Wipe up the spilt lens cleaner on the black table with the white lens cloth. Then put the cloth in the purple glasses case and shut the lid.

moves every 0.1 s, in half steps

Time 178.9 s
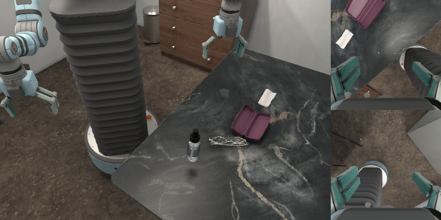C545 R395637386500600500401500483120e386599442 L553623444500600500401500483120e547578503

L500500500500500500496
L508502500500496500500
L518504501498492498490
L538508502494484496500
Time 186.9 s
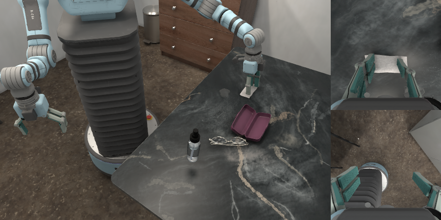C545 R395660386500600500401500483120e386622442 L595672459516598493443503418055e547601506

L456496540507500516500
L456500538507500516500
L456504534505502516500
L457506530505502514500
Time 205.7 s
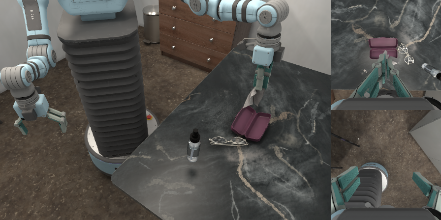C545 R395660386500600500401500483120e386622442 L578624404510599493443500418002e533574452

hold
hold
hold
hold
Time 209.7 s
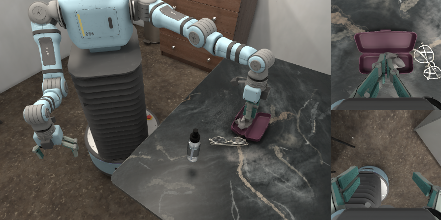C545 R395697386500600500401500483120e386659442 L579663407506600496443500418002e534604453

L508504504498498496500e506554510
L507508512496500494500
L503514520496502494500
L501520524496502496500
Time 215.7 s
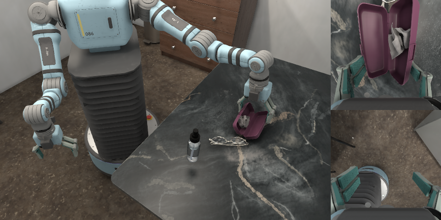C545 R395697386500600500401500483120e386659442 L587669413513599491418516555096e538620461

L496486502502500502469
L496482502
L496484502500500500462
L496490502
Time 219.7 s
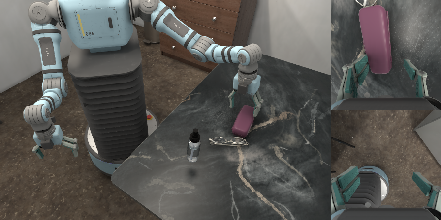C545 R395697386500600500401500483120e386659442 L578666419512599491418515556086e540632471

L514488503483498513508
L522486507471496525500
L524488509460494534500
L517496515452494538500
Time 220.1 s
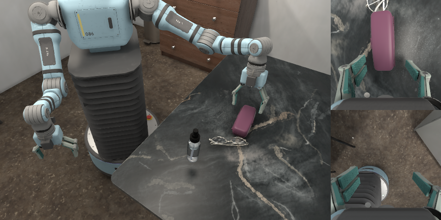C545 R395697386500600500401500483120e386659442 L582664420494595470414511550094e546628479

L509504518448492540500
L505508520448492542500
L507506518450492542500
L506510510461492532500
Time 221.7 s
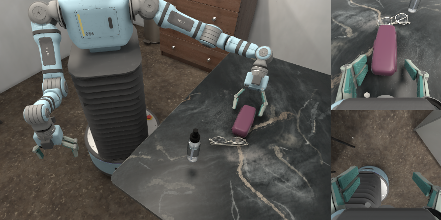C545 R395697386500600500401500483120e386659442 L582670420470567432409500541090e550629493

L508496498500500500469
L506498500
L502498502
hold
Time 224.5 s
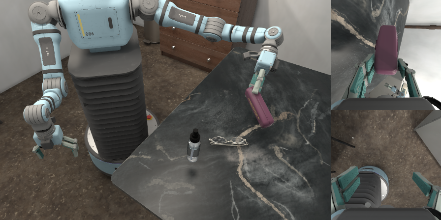C545 R395697386500600500401500483120e386659442 L581643416461553424493417445056e552620491

L494488494530448589500
L494494494530450589500
L494498494532454590500
L494500496530458585500
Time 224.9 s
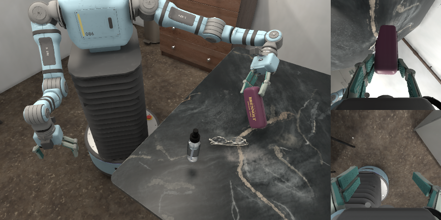C545 R395697386500600500401500483120e386659442 L580642415457543421560448439056e552620490

L494502498528462581500
L496506498525468573500
L498506500519476559500
L496506498516484543500
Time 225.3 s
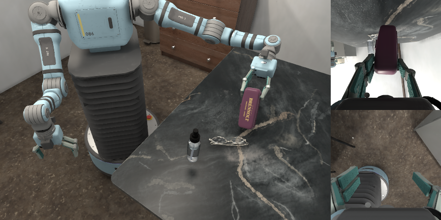C545 R395697386500600500401500483120e386659442 L579643414455535418586494450056e552622489

L498502500509492520500
L498500500504498506500
hold
hold
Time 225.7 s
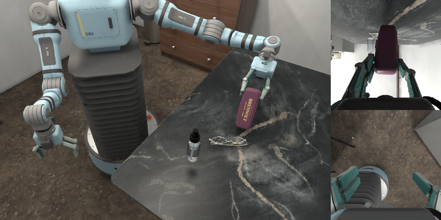C545 R395697386500600500401500483120e386659442 L579643414455534418588500452056e551622489

hold
L500512500498498500500
L502524500
L502528504502498498500
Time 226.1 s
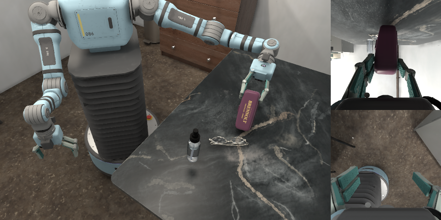C545 R395697386500600500401500483120e386659442 L579646414455533417588500453056e551623489

L504524506
L509520518508500496500
L513520527512500495500
L517522529520500491500
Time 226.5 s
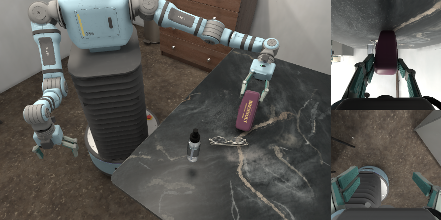C545 R395697386500600500401500483120e386659442 L582650419457540419588499453056e551623489

L515524529523500489500
L513526525525500487500
L511526521525500487500
L506516510516500491500
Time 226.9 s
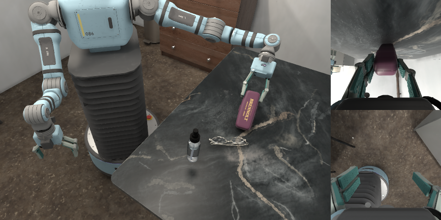C545 R395697386500600500401500483120e386659442 L584654424461555426588500453056e552621492

L502506502
hold
hold
L500512502514502495500
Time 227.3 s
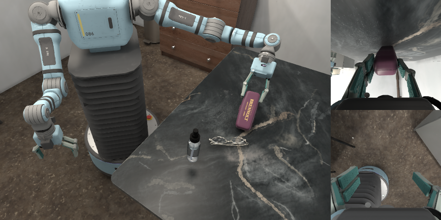C545 R395697386500600500401500483120e386659442 L584655424462558428588499453055e552621492

L500524504527502489500
L500530504533502483500
L500532502531502483500
L498532498529500483504
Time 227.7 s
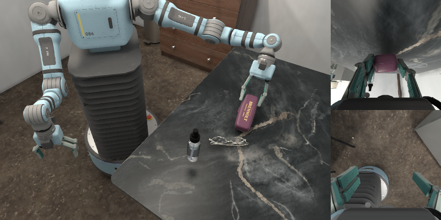C545 R395697386500600500401500483120e386659442 L584661424468575442588501452056e552621489

L498530496527500485500
L498530496527500485500
L496526496525500485500
L496522496523500487500
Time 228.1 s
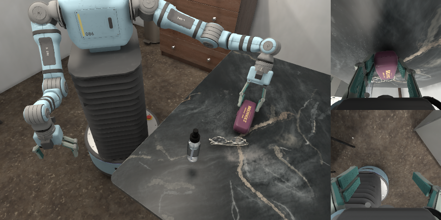C545 R395697386500600500401500483120e386659442 L584667424477587457588500452056e550623484

L498520496521500489500
L498516496514500493500
L498514498510500494500
L498514500506500498500
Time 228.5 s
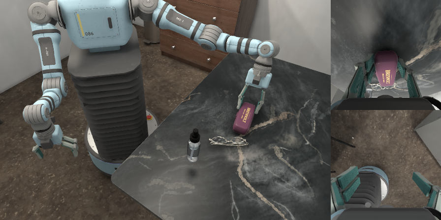C545 R395697386500600500401500483120e386659442 L584669423482592465588499452056e548624480

hold
hold
hold
L500506498502500500516
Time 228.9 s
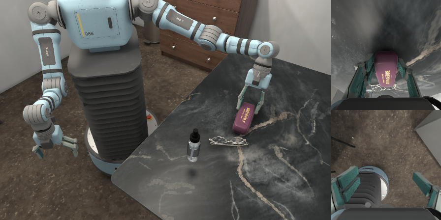C545 R395697386500600500401500483120e386659442 L584669423481592466588500452056e548624480

L500504498502500500532
L500498498
L500488502500500502533
L502474506
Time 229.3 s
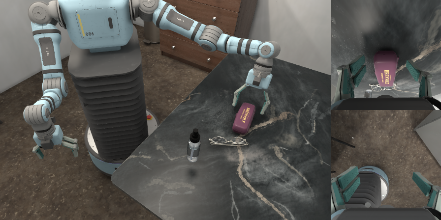C545 R395697386500600500401500483120e386659442 L584668423481592466588501452103e548624479

L505458512500500500523
L507438520
L505426528
L503422530
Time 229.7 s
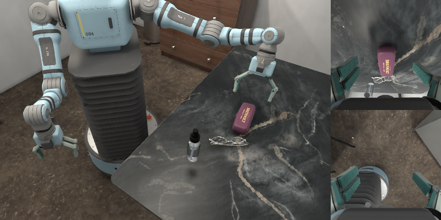C545 R395697386500600500401500483120e386659442 L585655427482592466588500452120e550620482

L501428530
L501446522
L501468514
L500486506
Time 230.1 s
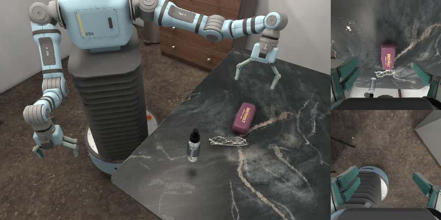C545 R395697386500600500401500483120e386659442 L585646432481592466588500452120e552616484

L500494502
hold
hold
hold
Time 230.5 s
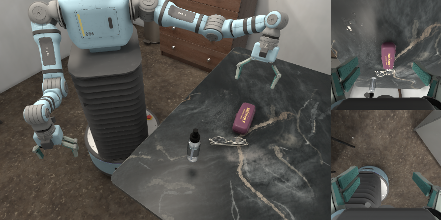C545 R395697386500600500401500483120e386659442 L585645432481592466588501452120e552615484

hold
hold
hold
hold
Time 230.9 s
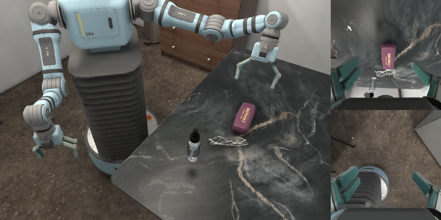C545 R395697386500600500401500483120e386659442 L585645432481592466588501452120e552615484

hold
hold
hold
hold
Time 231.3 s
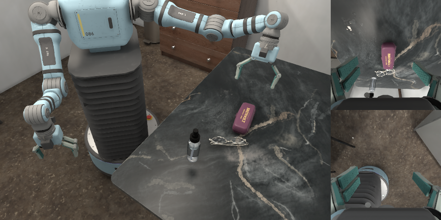C545 R395697386500600500401500483120e386659442 L585645432481592466588501452120e552615484

hold
hold
hold
hold
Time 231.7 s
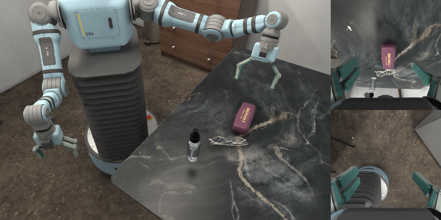C545 R395697386500600500401500483120e386659442 L585645432481592466588501452120e552615484

done
